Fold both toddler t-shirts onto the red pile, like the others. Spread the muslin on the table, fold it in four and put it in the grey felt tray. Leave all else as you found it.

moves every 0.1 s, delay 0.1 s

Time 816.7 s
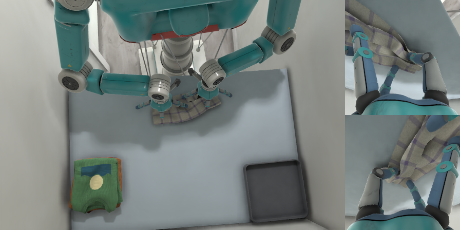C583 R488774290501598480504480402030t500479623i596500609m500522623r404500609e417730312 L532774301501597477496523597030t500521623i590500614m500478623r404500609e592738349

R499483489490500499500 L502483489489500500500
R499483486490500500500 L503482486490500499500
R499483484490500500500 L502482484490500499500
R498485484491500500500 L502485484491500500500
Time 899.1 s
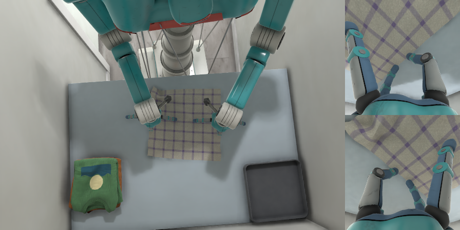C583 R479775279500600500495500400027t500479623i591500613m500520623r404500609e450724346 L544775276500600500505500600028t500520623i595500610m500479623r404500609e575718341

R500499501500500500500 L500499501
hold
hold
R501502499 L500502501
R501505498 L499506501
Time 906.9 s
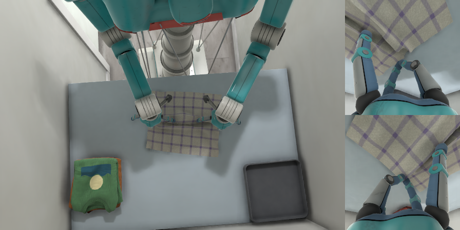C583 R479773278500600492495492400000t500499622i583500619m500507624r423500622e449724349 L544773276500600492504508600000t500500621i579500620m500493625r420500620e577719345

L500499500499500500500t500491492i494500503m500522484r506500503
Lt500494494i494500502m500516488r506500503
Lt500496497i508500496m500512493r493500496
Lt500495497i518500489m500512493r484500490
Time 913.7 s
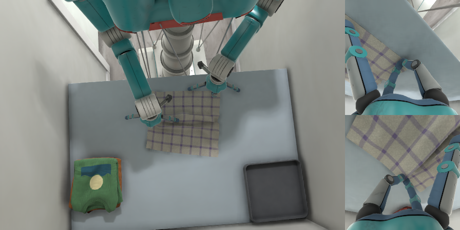C583 R479773278500600492495492400000t500499622i598500607m500507624r402500606e449724349 L540781310501598482502518598000t500502623i599500606m500494624r402500607e580725380

hold
L500501502
hold
hold
L500501503
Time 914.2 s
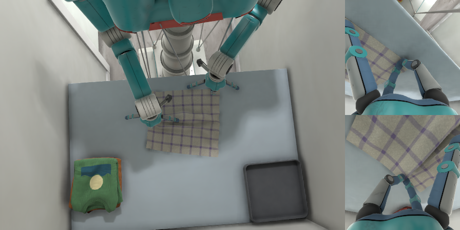C583 R479773278500600492495492400000t500499622i598500607m500507624r402500606e449724349 L540781311501598482502518598000t500502623i599500606m500494624r402500607e580725380

L500501506
L499501509
L499501509
L499501509
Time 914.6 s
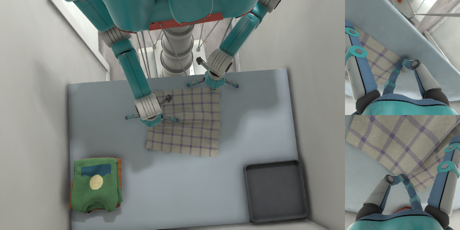C583 R479773278500600492495492400000t500499622i598500607m500507624r402500606e449724349 L539781314501598482502518598000t500502623i599500606m500494624r402500607e580725383

L498501509
L498502508
hold
hold
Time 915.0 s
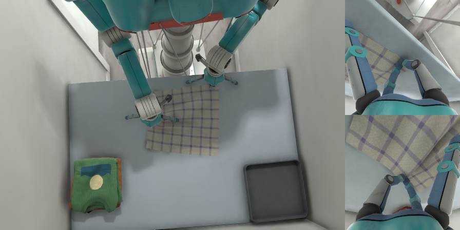C583 R479773278500600492495492400000t500499622i598500607m500507624r402500606e449724349 L538781316501598482502518598000t500502623i599500606m500494624r402500607e580725385

hold
hold
L500495501
L501491501501499500500
L501488499501499500500
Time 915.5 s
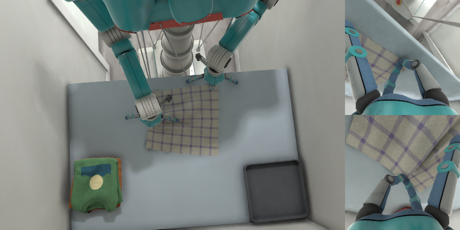C583 R479773278500600492495492400000t500499622i598500607m500507624r402500606e449724349 L539779316501598483501517598000t500502623i599500606m500494624r402500607e580725385

L500488500
L499492500
hold
hold
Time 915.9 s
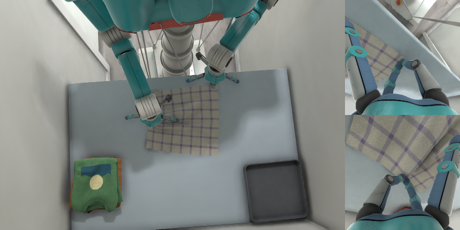C583 R479773278500600492495492400000t500499622i598500607m500507624r402500606e449724349 L539776316501599483501517599000t500502623i599500606m500494624r402500607e580725385

hold
L501498496501500500500t500510501i498500502m500495499r502500502
L501496491t500519501m500485499
L501494486501500501500t500518500
L502494482501500502500m500488500
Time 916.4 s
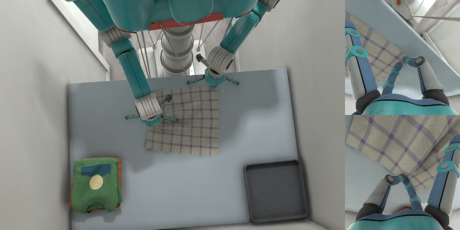C583 R479773278500600492495492400000t500499622i598500607m500507624r402500606e449724349 L539775313501599484501516599019t500517623i597500608m500485623r403500608e579725381

L503494477502501502500
L503495475t500501500m500498500
L503496474502500501500
L503497474503500502500t500499500
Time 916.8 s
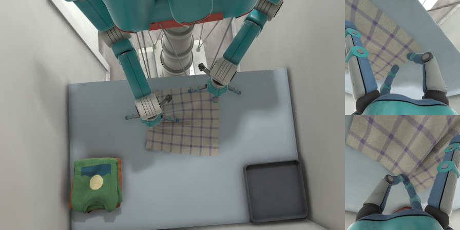C583 R479773278500600492495492400000t500499622i598500607m500507624r402500606e449724349 L540774304499599487502513599028t500521623i597500608m500480623r404500608e579726374

L502498474503500502500
L502499474504500502500
L502500474505500502500
L502501474505500503500
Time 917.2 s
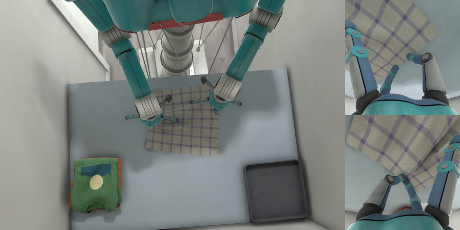C583 R479773278500600492495492400000t500499622i598500607m500507624r402500606e449724349 L541773291495600494501507600027t500520623i597500608m500480623r404500608e577724359

L502502476504499503500
L502503479503499502500
L501502484502500501500
L501501489502500501500
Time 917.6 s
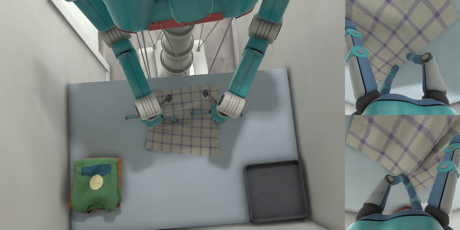C583 R479773278500600492495492400000t500499622i598500607m500507624r402500606e449724349 L542775282492600499501501600027t500520623i597500608m500480623r404500608e575721349

hold
hold
L500499501
hold
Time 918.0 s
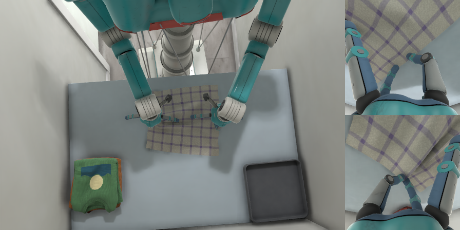C583 R479773278500600492495492400000t500499622i598500607m500507624r402500606e449724349 L542775281491600500500500600027t500520623i597500608m500480623r404500608e575720348

hold
L500503500
L499507500
L498508500499500499500
L498507500
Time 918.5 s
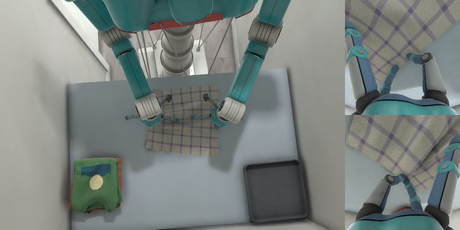C583 R479773278500600492495492400000t500499622i598500607m500507624r402500606e449724349 L542777280491600500500500600027t500520623i597500608m500480623r404500608e574720347

L499504501
hold
hold
L500499500
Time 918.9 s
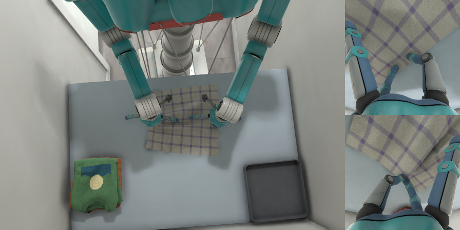C583 R479773278500600492495492400000t500499622i598500607m500507624r402500606e449724349 L541779280492600499500501600027t500520623i597500608m500480623r404500608e574720347

hold
L500500500
L499501501
L499502501
L500502501
L500502500
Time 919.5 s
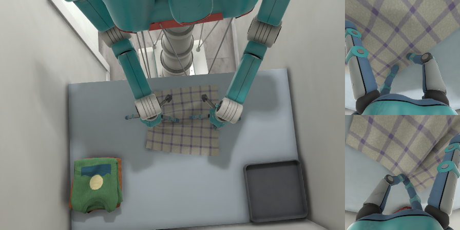C583 R479773278500600492495492400000t500499622i598500607m500507624r402500606e449724349 L541780281492600499500501600027t500520623i597500608m500480623r404500608e574720347

L500502500
hold
L500502501
Lt500501501
hold
L500501501m500499501
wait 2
Lt500484499i502500498m500509501r498500498
hold
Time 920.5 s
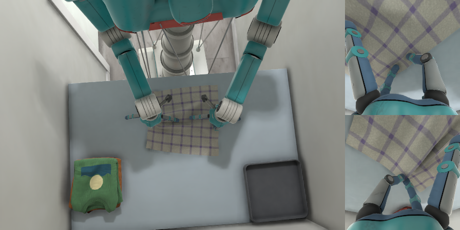C583 R479773278500600492495492400000t500499622i598500607m500507624r402500606e449724349 L541781280492600499500501600026t500519623i597500608m500480623r404500608e574720347

Li502500498m500510500
Li502500498m500511498
Lm500508498
hold
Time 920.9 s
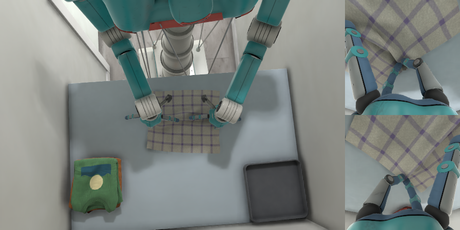C583 R479773278500600492495492400000t500499622i598500607m500507624r402500606e449724349 L541781280492600499500501600001t500505622i598500607m500491623r402500607e574720347

hold
hold
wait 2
L500497502
L501495503
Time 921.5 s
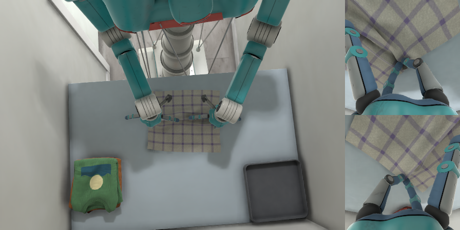C583 R479773278500600492495492400000t500499622i598500607m500507624r402500606e449724349 L541781280492600499500501600000t500505623i598500607m500492623r402500607e574720347

L501493503
L501492503
L500491503
L500492503501501501500
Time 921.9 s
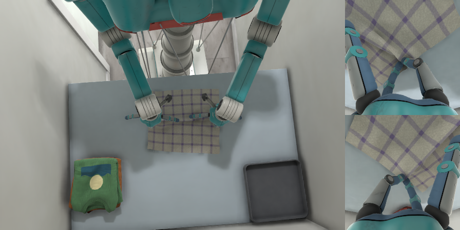C583 R479773278500600492495492400000t500499622i598500607m500507624r402500606e449724349 L541778281492600499500501600000t500506623i598500607m500493623r402500607e574721348

L500494502
L500497500500500500500
hold
hold
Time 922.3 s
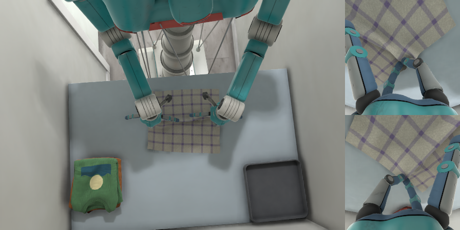C583 R479773278500600492495492400000t500499622i598500607m500507624r402500606e449724349 L541776282491600500501500600000t500506623i598500607m500493623r402500607e575721349

L499495501
L499491500
L499489500
L499489500
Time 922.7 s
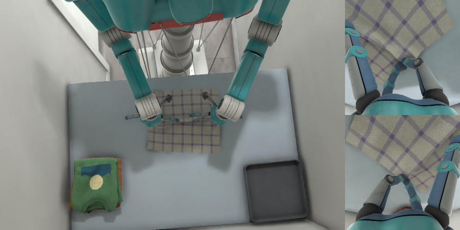C583 R479773278500600492495492400000t500499622i598500607m500507624r402500606e449724349 L541774282491600500501500600000t500506623i598500607m500493623r402500607e575721348

L500493500
hold
hold
hold
hold
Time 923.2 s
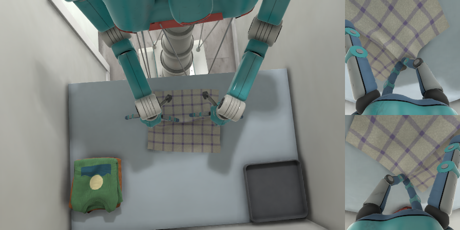C583 R479773278500600492495492400000t500499622i598500607m500507624r402500606e449724349 L541772282491600500501500600000t500506623i598500607m500493623r402500607e575721348

Lt500514500m500491500
hold
Lt500516500m500491500
Lm500489500
Lm500491500
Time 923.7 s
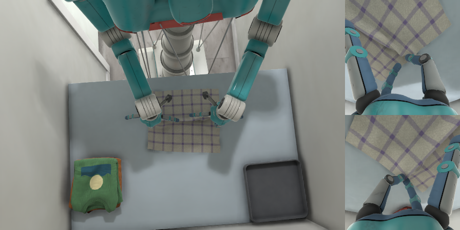C583 R479773278500600492495492400000t500499622i598500607m500507624r402500606e449724349 L541772282491600500501500600020t500519623i598500607m500486623r402500607e575721348

hold
Lm500496501
hold
hold
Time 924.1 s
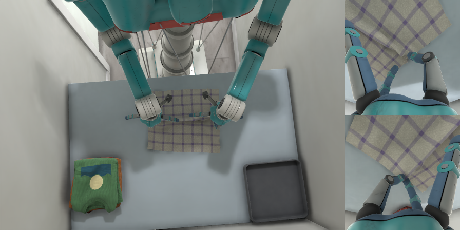C583 R479773278500600492495492400000t500499622i598500607m500507624r402500606e449724349 L541772282491600500501500600033t500523623i598500607m500477623r402500607e575721348

L500498504499499500500
L500498508
L500499514498500499500
L500500518497500499500
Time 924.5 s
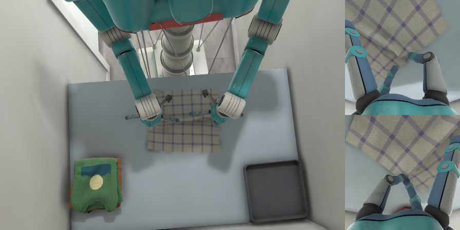C583 R479773278500600492495492400000t500499622i598500607m500507624r402500606e449724349 L541772284492600498500502600033t500523623i598500607m500477623r402500607e575721350

L500500521497500499500
L500500522497500499500
L501504522498500498500
L501508521498500498500
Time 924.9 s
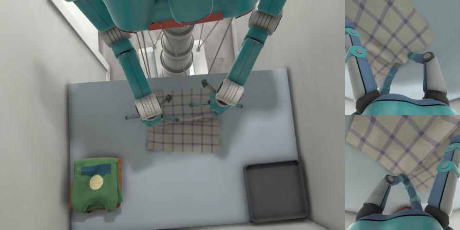C583 R479773278500600492495492400000t500499622i598500607m500507624r402500606e449724349 L541773294494600494500506600033t500523623i598500607m500477623r402500607e577724362

L501511516
L500512510
L500511505
L500508502
